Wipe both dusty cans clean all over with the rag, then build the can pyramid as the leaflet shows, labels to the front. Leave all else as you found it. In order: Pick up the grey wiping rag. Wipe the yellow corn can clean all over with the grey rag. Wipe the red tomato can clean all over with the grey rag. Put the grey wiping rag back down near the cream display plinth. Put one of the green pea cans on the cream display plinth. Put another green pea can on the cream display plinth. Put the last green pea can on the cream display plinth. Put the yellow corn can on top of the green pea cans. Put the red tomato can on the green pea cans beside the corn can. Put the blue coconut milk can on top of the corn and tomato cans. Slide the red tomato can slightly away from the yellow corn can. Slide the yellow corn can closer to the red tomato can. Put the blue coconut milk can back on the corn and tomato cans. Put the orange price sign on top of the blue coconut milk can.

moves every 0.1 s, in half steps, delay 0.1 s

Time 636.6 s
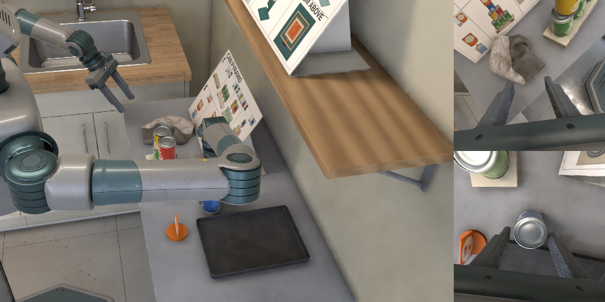C541 R506795529502600495595500532073e517699452 L428775619551586497467517407060e313706644

R483396506493498502500
R473420515490496505500
R464448521486496508500
R461466524486496510500
R457472523487496512500
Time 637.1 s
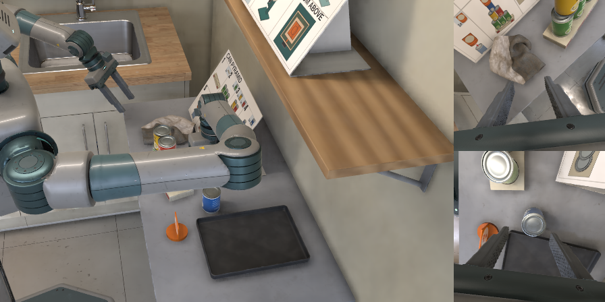C541 R502778532500599490594504534079e516691458 L428775619551586497467517407060e313706644

R457476523490498515500e489496552
R455476524492498521500e491500541
R455476524496498522500e492502533
R454478526500498523500
R453478527504498525500
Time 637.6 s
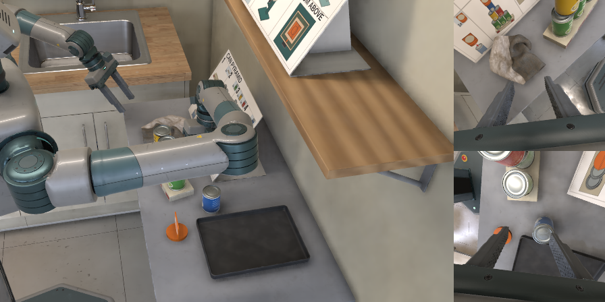C541 R494774537489598483592517535079e515690466 L428775619551586497467517407060e313707644

R455476530510498525500
R455476530514498526500
R457476531519498524500
R456476533521500523500
R456476533525500520500
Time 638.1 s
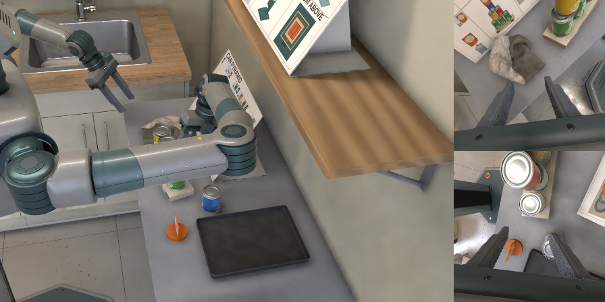C541 R486770543473596490588529538079e515694465 L428775619552586497467517407060e313707644

R455476534530502518500
R459476536534502513500
R459476536537502510500
R461478537539502504500
R463476537540504500500
